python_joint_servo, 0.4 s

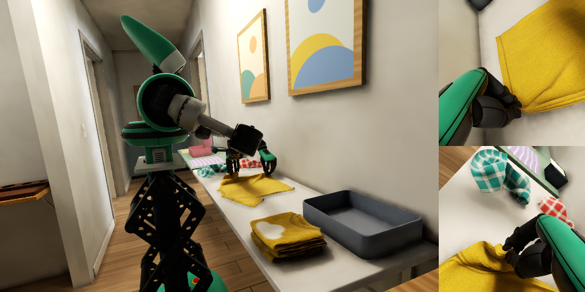R joints 61 20 -91 98 57 -43 1, 348 140 55, 2 5 -100, 16 99 6, 0, tips 15 47 121, 24 55 125, 5 56 125, -13 50 122, -28 51 110. L joints 57 26 -63 58 87 -63 -61, 553 106 33, -1 8 -100, -17 98 8, 0, tips 15 -41 125, 21 -53 126, 2 -49 125, -12 -47 122, -28 -49 109. Torso joints 329. Base. Camera -28 -964 408, 28 95 -16, 95 -29 -9
right.servo_j([1.062, 0.343, -1.596, 1.714, 0.995, -0.742, 0.010])
right.gripper.move(0.000)
right.move_thumb(0.015, 0.047, 0.121)
right.move_index(0.024, 0.055, 0.125)
right.move_middle(0.005, 0.056, 0.125)
right.move_ring(-0.013, 0.050, 0.122)
right.move_little(-0.028, 0.051, 0.110)
left.servo_j([0.996, 0.445, -1.105, 1.018, 1.510, -1.093, -1.073])
left.gripper.move(0.000)
left.move_thumb(0.015, -0.041, 0.125)
left.move_index(0.021, -0.053, 0.126)
left.move_middle(0.002, -0.049, 0.125)
left.move_ring(-0.012, -0.047, 0.122)
left.move_little(-0.028, -0.049, 0.109)
torso.move(0.329)
base.move(0.000, 0.000, 0.000)

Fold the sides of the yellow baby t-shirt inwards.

right.servo_j([1.074, 0.468, -1.588, 1.796, 1.120, -0.683, -0.143])
right.move_thumb(0.020, 0.073, 0.106)
right.move_index(0.019, 0.035, 0.115)
right.move_middle(0.005, 0.044, 0.120)
right.move_little(-0.027, 0.052, 0.110)
left.servo_j([1.029, 0.415, -1.136, 1.010, 1.470, -1.120, -1.030])
left.move_thumb(0.020, -0.082, 0.102)
left.move_index(0.019, -0.028, 0.114)
left.move_middle(0.005, -0.040, 0.119)
left.move_little(-0.027, -0.048, 0.109)
